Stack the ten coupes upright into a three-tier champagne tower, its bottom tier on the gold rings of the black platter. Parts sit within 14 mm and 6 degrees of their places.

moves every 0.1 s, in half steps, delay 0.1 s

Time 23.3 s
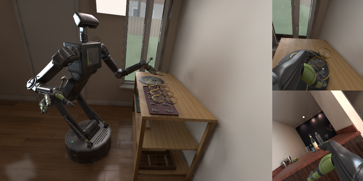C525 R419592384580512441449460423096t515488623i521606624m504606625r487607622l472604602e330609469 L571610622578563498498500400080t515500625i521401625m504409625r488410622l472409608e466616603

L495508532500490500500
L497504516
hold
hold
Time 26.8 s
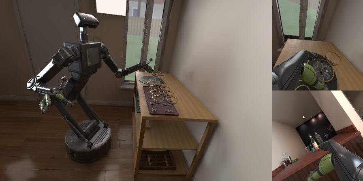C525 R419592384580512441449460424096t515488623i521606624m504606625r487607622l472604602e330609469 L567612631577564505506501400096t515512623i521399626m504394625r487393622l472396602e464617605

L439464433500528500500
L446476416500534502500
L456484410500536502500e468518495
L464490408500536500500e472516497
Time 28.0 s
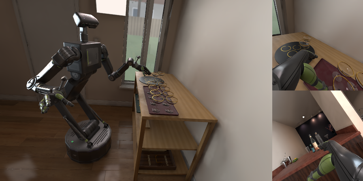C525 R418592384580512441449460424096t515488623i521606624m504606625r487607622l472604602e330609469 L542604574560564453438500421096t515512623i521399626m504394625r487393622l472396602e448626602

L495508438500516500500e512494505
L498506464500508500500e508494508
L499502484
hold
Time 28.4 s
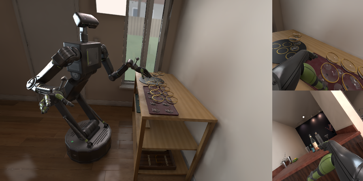C525 R418592384580512441449460423096t515488623i521606624m504606625r487607622l472604602e330609469 L541606560554564446429500430096t515512623i521399626m504394625r487393622l472396602e450626602

hold
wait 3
L502500504
L502500506
hold
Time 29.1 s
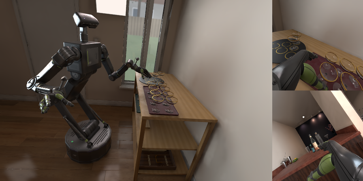C525 R418592384580512441449460423096t515488623i521606624m504606625r487607622l472604602e330609469 L541606559554564445429500430096t515512623i521399626m504394625r487393622l472396602e450625602

L500500502
hold
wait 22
L506502494
L511508485
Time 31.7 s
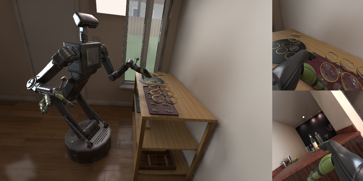C525 R418592384580512441449460423096t515488623i521606624m504606625r487607622l472604602e330609469 L541606560554564445429500430096t515512623i521399626m504394625r487393622l472396602e450626602

L521520475
L529532469498500502500e514494493
L533536467e520490505
L533536470e516492499
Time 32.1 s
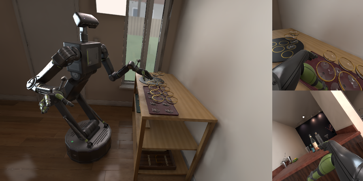C525 R418592384580512441449460423096t515488623i521606624m504606625r487607622l472604602e330609469 L545610554553564445429500430096t515512623i521399626m504394625r487393622l472396602e451625600

L527532475e509496488
L521524479
L515516485
L510512492t500491501i500497499m500505500r500505500l500503502
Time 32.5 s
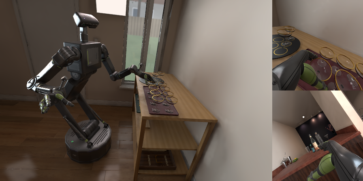C525 R419592384580512441449460423096t515488623i521606624m504606625r487607622l472604602e330609469 L551617548553564445429499430096t515512623i521398626m504394625r487393622l472396602e454624598

L506508496
L504506498t500492501m500505500l500503502
Lt500494500m500505500r500504500l500504502
Lt500494500m500505500r500504500
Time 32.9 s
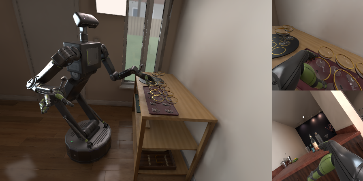C525 R418592384580512441449460423096t515488623i521606624m504606625r487607622l472604602e330609469 L552618547554564445429500430091t515504624i522396625m504398625r488398622l472399604e455624597

L500504500t500499500m500505500r500504500l500504502
Lm500505500r500504500l500505502
Lm500505500r500504500l500505502
Lm500505500r500504500
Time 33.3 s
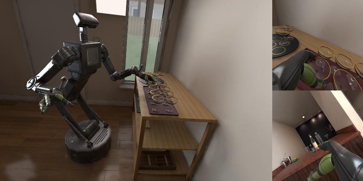C525 R418592384580512441449460423096t515488623i521606624m504606625r487607622l472604602e330609469 L552618547554564445429500430088t515502624i522395625m504404625r488402622l472405607e455624597

Lt500492501i499503501m500501500r500502500l500498499
Lt500482501i499508502m500502500
Lt500472500i499513503m500504500
Lt500472499i499513503m500507500
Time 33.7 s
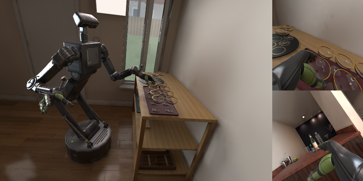C525 R418592384580512441449460423096t515488623i521606624m504606625r487607622l472604602e330609469 L552619547554564445429500430085t516501624i522397625m504405625r488406622l472406607e455624597

Li499514503m500510500r500501500
Ll500501501
L500500504
L498492508
L497482514500498500500
L493466518
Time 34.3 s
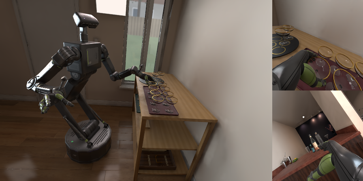C525 R418592384580512441449460423096t515488623i521606624m504606625r487607622l472604602e330609469 L552618547553564445429500430082t515498625i521397625m504405625r488407622l472406607e455624597

L487454527
L480452549
L477458571500502500500e496496554
L474470591e487496573
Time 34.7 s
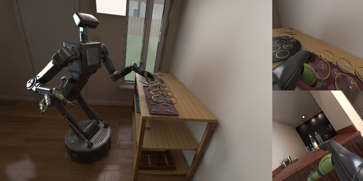C525 R419592384580512441449460423096t515488623i521606624m504606625r487607622l472604602e330609469 L550611551554564446429500429082t514498624i521397625m504405625r488407622l472406607e455623600

L477476603500502500500
L479482607500502500500
L483486607500504500500
L485490607t503475499e462484582
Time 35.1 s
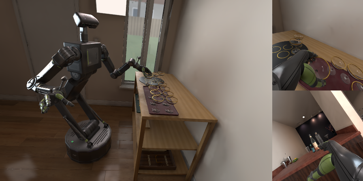C525 R419592384580512441449460423096t515488623i521606624m504606625r487607622l472604602e330609469 L545605574553564445428500430082t514498624i521397625m504405625r488407622l472406607e451622616

L487490607500502500500
L491494607500502500500
L495496606502502500500
L499498608502502500500
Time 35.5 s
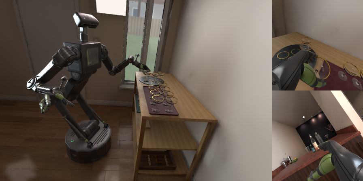C525 R418592384580512441449460423096t515488623i521606624m504606625r487607622l472604602e330609469 L542603597552564443427499432082t515498625i521397625m504405625r488407622l472406607e442618632

L503498608500502500500
L507500608500502500500e472472547
L511502608
L517504605500502500500
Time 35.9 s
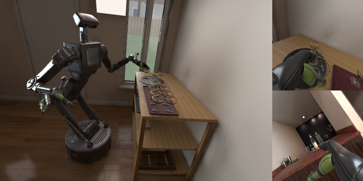C525 R418592384580512441449460423096t515488623i521606624m504606625r487607622l472604602e330609469 L542603621551564443425500434082t515498625i521397625m504405625r488407622l472406607e435613643

L525506603
L535510601500502500500
L546510596t500475499
L560514585
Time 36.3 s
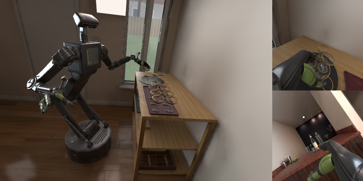C525 R418592384580512441449460424096t515488623i521606624m504606625r487607622l472604602e330609469 L546605641550564442424499435082t515498625i521397625m504405625r488407622l472406607e436607650

L571518573502500498500
L578520551
L577520529502500500500
L561514511
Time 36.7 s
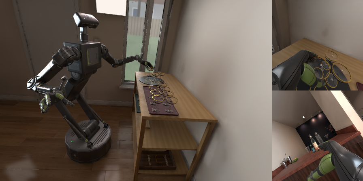C525 R419592384580512441449460424096t515488623i521606624m504606625r487607622l472604602e330609469 L562609659549564441423500436082t514498625i521397625m503405625r488407622l472406607e448599651

L540508500
L518500495
L504498494
L500496496500500500500
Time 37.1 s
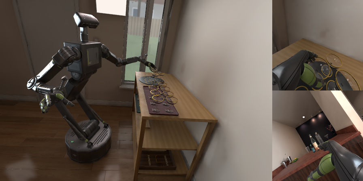C525 R419592384580512441449460424096t515488623i521606624m504606625r487607622l472604602e330609469 L571612661549564441423500436082t514498625i521397625m503405625r488407622l472406607e458595648

hold
hold
Lt503475499i499514503
hold
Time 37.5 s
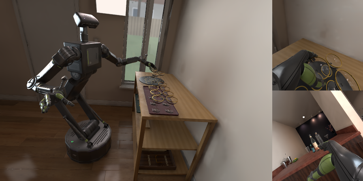C525 R419592384580512441449460424096t515488623i521606624m504606625r487607622l472604602e330609469 L571612661549564441423500436082t514498625i521397625m503405625r488407622l472406607e458595648

L498496496
L498496494
hold
hold
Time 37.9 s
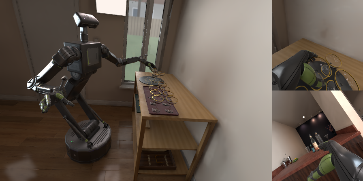C525 R419592384580512441449460424096t515488623i521606624m504606625r487607622l472604602e330609469 L571612660549564441423500436082t515498625i521397625m503405625r488407622l472406607e458595648

L502500494
L503504488
L505508482498500498500
L507512478
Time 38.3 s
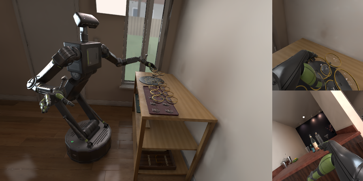C525 R419592384580512441449460424096t515488623i521606624m504606625r487607622l472604602e330609469 L571613659549564441423500436082t515498625i521397625m503405625r488407622l472406607e458595648

L505516482t501475499
L502514490
L500512496
L500510498t500481500i499511503m501508500
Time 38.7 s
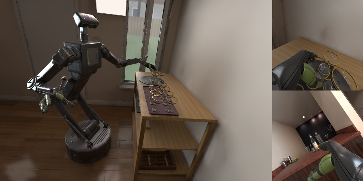C525 R419592384580512441449460424096t515488623i521606624m504606625r487607622l472604602e330609469 L572616656549563440423500436082t515498625i521397625m503405625r488407622l472406607e458598646

L500504498t500494500i500504501m500503500
L500502498t500501500i500499500m500499500r500499500l500499500
Lt500503500i499498499m500497500r500496500l500497499
Lt501503500i499497499m500494500r500494500l500496498
